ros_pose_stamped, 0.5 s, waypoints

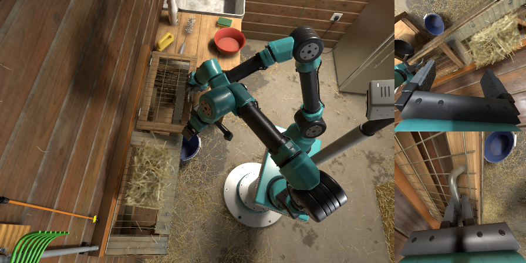R 660 -119 1099, 49 12 -86, -84 -21 -50, 10. L 523 170 1328, 26 7 -96, 43 89 18, 94. Camera 427 527 2135, 10 -39 -92, -94 -34 4
right_pose: {position: {x: 0.6599, y: -0.1189, z: 1.0987}, orientation: {x: -0.760, y: 0.596, z: -0.160, w: 0.205}}
right_gripper: {position: 0.0100}
left_pose: {position: {x: 0.5229, y: 0.1697, z: 1.3285}, orientation: {x: 0.229, y: 0.964, z: 0.063, w: 0.119}}
left_gripper: {position: 0.0940}

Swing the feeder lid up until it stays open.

right_pose: {position: {x: 0.6948, y: -0.1105, z: 1.1870}, orientation: {x: -0.754, y: 0.587, z: -0.182, w: 0.232}}
right_gripper: {position: 0.0000}
left_pose: {position: {x: 0.5554, y: 0.1247, z: 1.2825}, orientation: {x: 0.367, y: 0.902, z: 0.132, w: 0.184}}
